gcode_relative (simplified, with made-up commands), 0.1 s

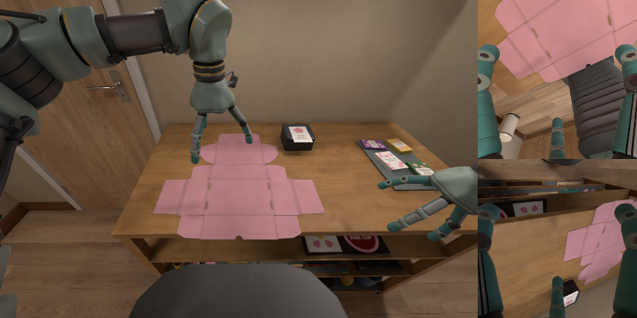R 338 -388 144, 6 42 -91, 46 79 40, 142, tips 0 -82 147, 71 41 147, -71 41 147. L 489 50 253, 0 0 -100, 0 -100 0, 142, tips 0 82 147, 71 -41 147, -71 -41 147. Base. Head -1 42. Camera 108 -4 530, 74 -1 -67, -1 -100 0

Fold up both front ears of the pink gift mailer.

T1 G91 G1 X5.8 Y19.3 Z-5.6 A0.3 B0.2 C1.7 S142.1
